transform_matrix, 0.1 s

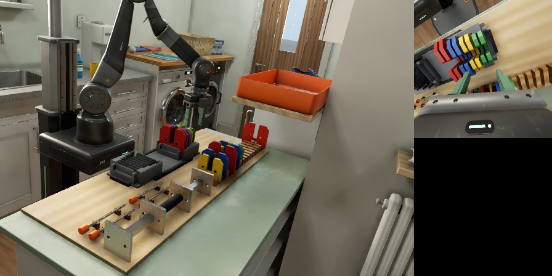R 398 204 158, -1 -4 -100, 33 94 -4, 61. Base. Camera 1011 -914 573, -41 84 -35, 87 48 14
matrix: -0.944 0.329 -0.012 0.398 0.330 0.943 -0.036 0.204 -0.001 -0.038 -0.999 0.158; gripper: 0.061
base: 0.000 0.000 0.000

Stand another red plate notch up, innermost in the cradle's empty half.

matrix: -1.000 -0.030 0.004 0.416 -0.031 0.998 -0.047 0.195 -0.003 -0.047 -0.999 0.159
